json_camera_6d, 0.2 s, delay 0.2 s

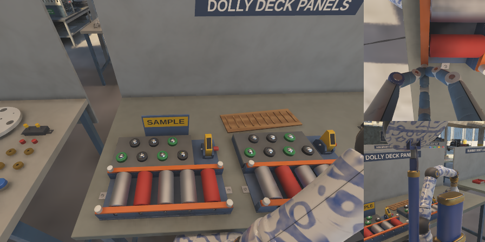R 617 207 487, 1 73 69, 45 -61 65, 0, tips 0 -7 147, 8 5 147, -7 4 146. Base. Camera 1418, 0 -73 -69
{"arm": {"position": [0.617, 0.207, 0.487], "rotation": [-0.891, -0.308, 0.333, 0.454, -0.614, 0.646], "gripper": 0.000, "thumb": [0.000, -0.007, 0.147], "index": [0.008, 0.005, 0.147], "middle": [-0.007, 0.004, 0.146]}, "base": [0.000, 0.000, 0.000]}

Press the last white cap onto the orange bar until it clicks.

{"arm": {"position": [0.616, 0.208, 0.487], "rotation": [-0.891, -0.316, 0.326, 0.454, -0.604, 0.656], "gripper": 0.000, "thumb": [0.000, -0.002, 0.144], "index": [0.002, 0.001, 0.143], "middle": [0.000, 0.000, 0.143]}, "base": [0.000, 0.000, 0.000]}
